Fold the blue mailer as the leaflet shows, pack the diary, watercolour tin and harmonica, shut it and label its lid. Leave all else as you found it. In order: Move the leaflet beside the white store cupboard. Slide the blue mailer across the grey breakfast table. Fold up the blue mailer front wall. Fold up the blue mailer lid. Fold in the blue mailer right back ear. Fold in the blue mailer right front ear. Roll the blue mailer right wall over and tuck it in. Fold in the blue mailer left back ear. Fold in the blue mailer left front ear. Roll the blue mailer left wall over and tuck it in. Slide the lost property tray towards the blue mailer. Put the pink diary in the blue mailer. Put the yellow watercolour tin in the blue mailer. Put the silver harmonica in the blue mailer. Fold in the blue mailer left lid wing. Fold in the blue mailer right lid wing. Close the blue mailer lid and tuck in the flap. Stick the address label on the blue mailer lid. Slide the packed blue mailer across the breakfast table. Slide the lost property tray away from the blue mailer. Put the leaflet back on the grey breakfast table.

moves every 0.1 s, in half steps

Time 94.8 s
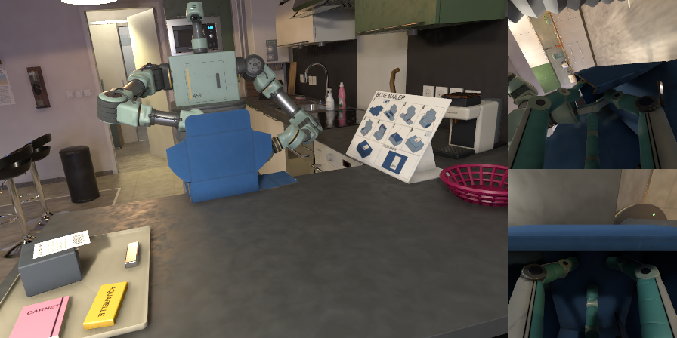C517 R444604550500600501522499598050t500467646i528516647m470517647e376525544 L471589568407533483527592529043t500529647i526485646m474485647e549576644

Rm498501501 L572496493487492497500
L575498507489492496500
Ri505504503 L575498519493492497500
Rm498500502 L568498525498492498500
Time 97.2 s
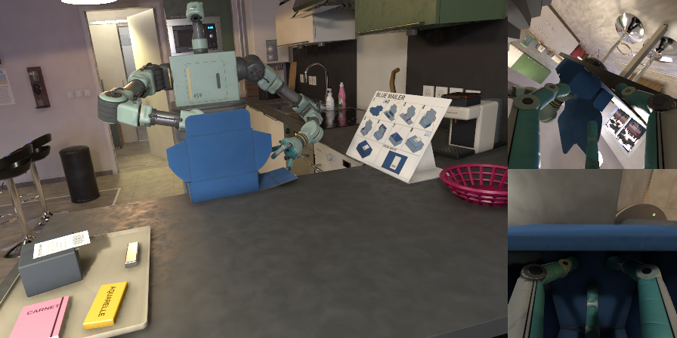C517 R444604550500600500522499598050t500467646i529516646m471517646e376525544 L504594588424532444543590494076t500547647i540477646m460477647e556564691

L481416496474520503500
Ri502506503 L472418494471522510500
Ri502506503 L463424491468524515500
L454432485468524521500
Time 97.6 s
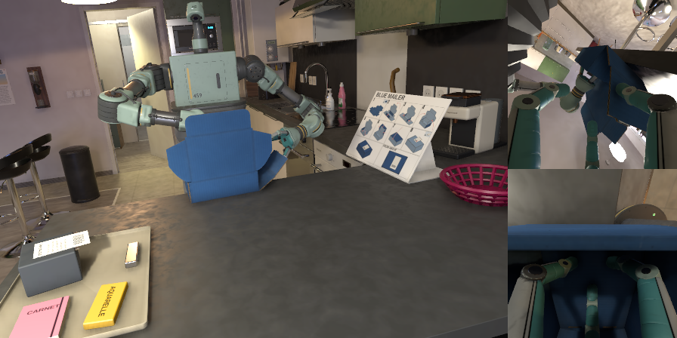C517 R444604550500600500522499598050t500467646i529516647m471517647e376525544 L499580587415517450535590472077t500548647i540477646m460477647e557565687

Rm503498500 L445440481465524526500t500498500
L440458476463522528500
L439478474461520529500t500498500
L447508472469508519500
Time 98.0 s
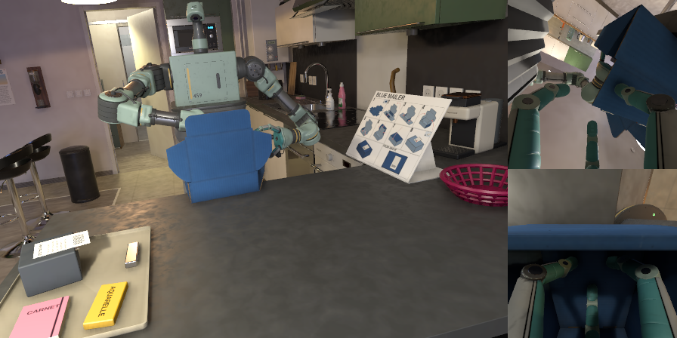C517 R444604550500600501522499598050t500467646i529516647m471517647e376525544 L489572583408492461514585449076t500546647i540477646m460477647e549576678

L457532472478494503500e441550480
Rm504498500 L468552474491476486500
L474564475501464473500
Ri502506502 L481562479507472466500t500501500
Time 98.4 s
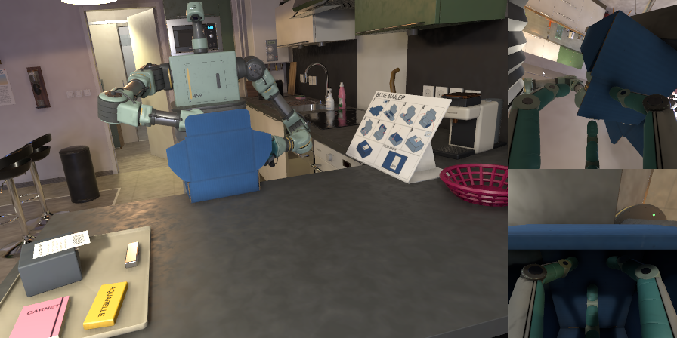C517 R444604550500600500522499598049t500467646i528516647m471516647e377525544 L484582578414497449529580447072t500540646i540477646m460477647e540583677

Rm504497500 L485562485514490458500t500510501
Ri502507502 L489538488506502460500
L492522491494506460500
L491502498475504466500
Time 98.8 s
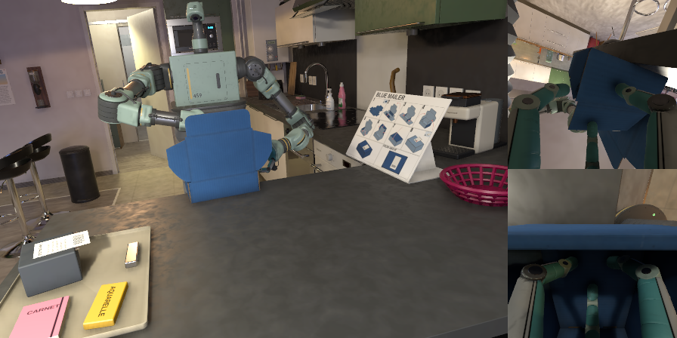C517 R444604550500600501521499598050t500467646i529516647m472517647e377525544 L482589576416518448547571448078t500547646i540477646m458476647e545580676

L490488502461504467500t500500501
Ri501507502 L486484501469504468500
L485484497486504462500t500499500
Ri500507502 L484488491507504456500m502499500
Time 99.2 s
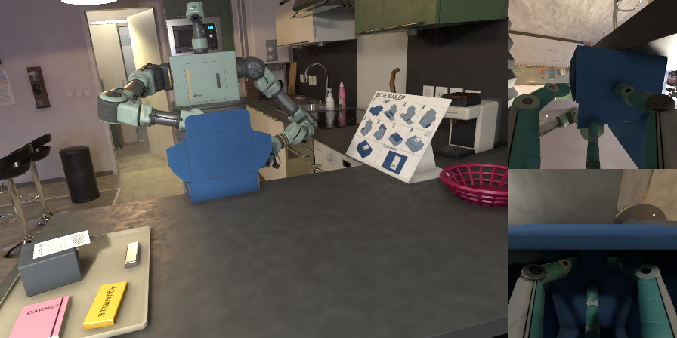C517 R444604550500600500521500598049t500467646i529516647m472516647e376525544 L481587576420527447559550436076t500547647i540477646m459478646e548577675

L485490489521504453500m502498500
L487494486530502449500
L487498486534500448500
L487500486534498448500
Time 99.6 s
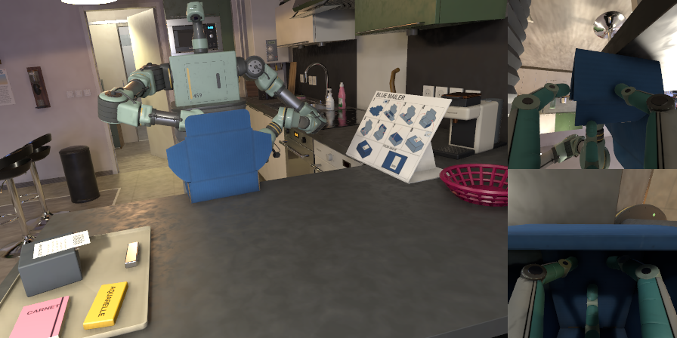C517 R444604550500600500521499598049t500467646i529516647m472516647e376525544 L479588574432558456572541443076t500546647i540477646m461476646e556572659

L487502488535498450500
L490502492525498462500
Ri500507502 Lm499501500
hold
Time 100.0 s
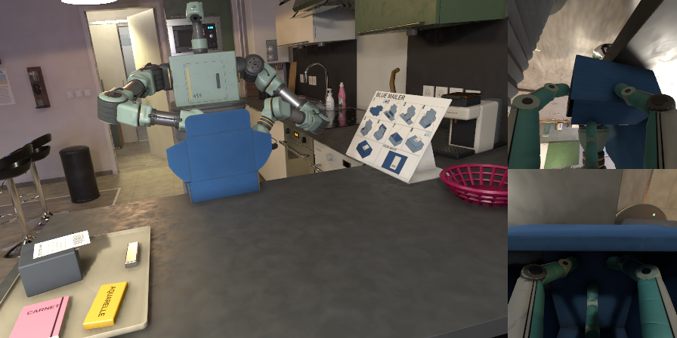C517 R444604550501600501521499598050t500467646i529516647m472517647e376525544 L478589573446576464580532449077t500546647i540477646m461475646e557568641

L498500500502500498500m499502501
Lm499502501
Ri500507502
Rm504497499 L496500499502500498500t500498500i498501500m501503500
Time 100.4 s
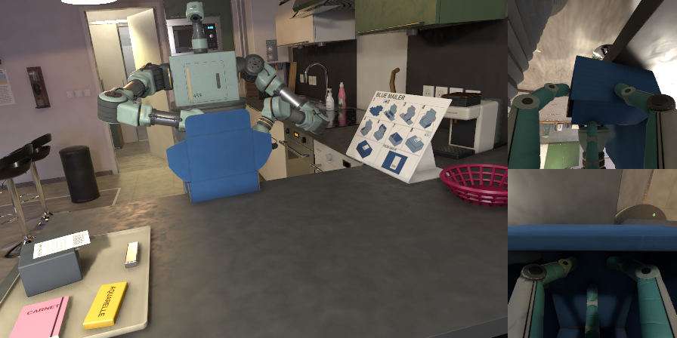C517 R444604550500600500521499598049t500467646i528516647m472516647e376525544 L478589573446576464580532449077t500546647i540477646m459476647e557568640

L494500499510500488500t500489500i491505500m509506500
Ri500507502 L489502498519498474500t500489500i490506500m510506500
L487504497527498462500t500499500i499500500m507504500
L485506497530498457500t500496498i494504498m505503498
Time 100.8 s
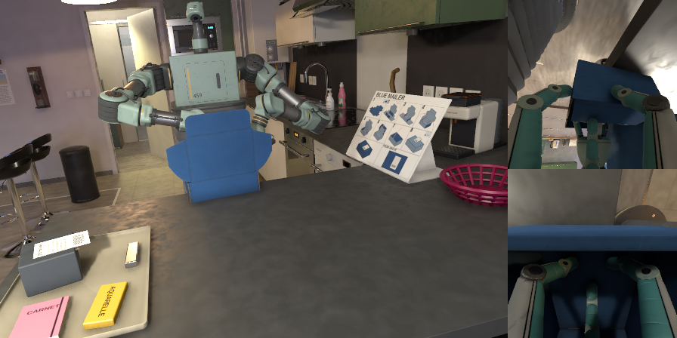C517 R444604550499600500522500598047t500468646i528516646m474514646e377525544 L478589573459587473585525453066t500541647i537479647m465480647e555565629

Rt500500501m500500501 L485508497530498457500m502501498e472432365
L485508497530496457500t500491499i491506499m504502499e470416367
Ri501506503m499500501 L487508499530496457500t500491499i492505499m505502500e465408372
L490512500530496459500t500491499i492505499m505502500e454414385
